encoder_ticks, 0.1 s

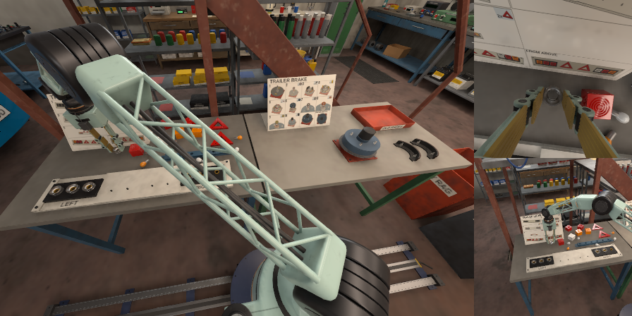R joints -47 62 54 0 64 47, 737 763 52, 0 1 -100, -1 -100 -1, 43. Torso joints 111. Base. Camera 56 199 675, 63 -10 -77, -15 -99 0
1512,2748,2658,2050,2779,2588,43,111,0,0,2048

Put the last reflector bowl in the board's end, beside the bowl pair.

1516,2706,2693,2050,2789,2584,34,111,0,0,2048
